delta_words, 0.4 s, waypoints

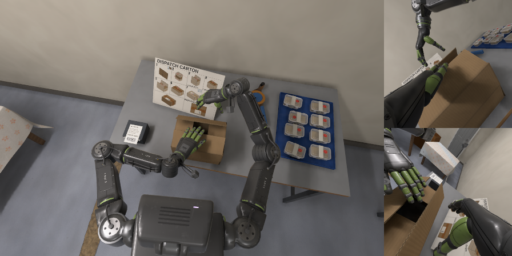R 85 888 530, 0 100 0, -97 0 23, 96, tips 15 -12 123, 21 106 124, 4 106 126, -12 107 122, -28 105 102. L 2 965 354, 18 94 29, -44 34 -83, 28, tips 55 -104 74, 27 -143 97, 4 -151 104, -18 -137 105, -40 -123 85. Base. Camera 1977, 0 90 43, 100 0 0

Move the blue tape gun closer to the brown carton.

R right 14 up 23 away 16 tipaway 0t500500501i500499500m500500500r500500499l499500500 L left 36 up 61 away 4 tipnear 1 cw 4 tipleft 2 open 1t500500500i500500500m500497497r500492492l500501500 B500500500
